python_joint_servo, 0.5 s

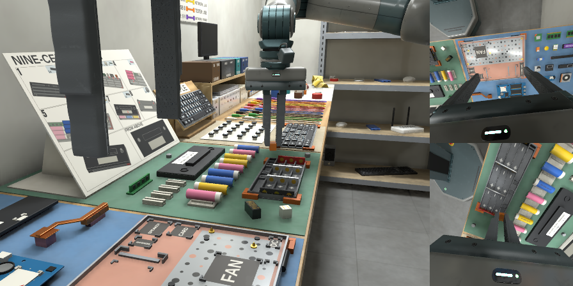R joints 104 23 -105 120 -84 76 -9, 480 -50 61, 0 -1 -100, 97 23 0, 14. L joints -26 123 24 100 118 -80 22, 530 496 214, 0 0 -100, 0 100 0, 128. Torso joints 602. Base. Camera 376 781 277, 27 -93 -26, -96 -28 -1
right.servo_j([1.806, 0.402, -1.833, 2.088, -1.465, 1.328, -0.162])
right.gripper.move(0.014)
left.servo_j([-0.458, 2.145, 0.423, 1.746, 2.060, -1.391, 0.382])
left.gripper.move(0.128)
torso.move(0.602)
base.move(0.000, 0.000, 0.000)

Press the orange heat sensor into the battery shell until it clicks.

right.servo_j([1.795, 0.387, -1.865, 2.081, -1.490, 1.294, 0.115])
right.gripper.move(0.008)
